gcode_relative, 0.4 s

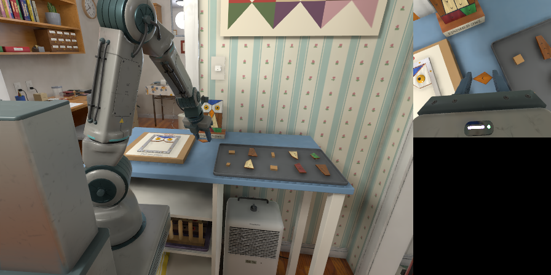R 476 -212 74, 47 -19 -86, -38 -93 0, 47. Base. Camera -405 -286 421, 93 6 -36, 7 -100 0

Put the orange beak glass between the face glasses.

G91 G1 X8.4 Y48.9 Z1.1 A0.3 B-0.1 C24.0 S41.8
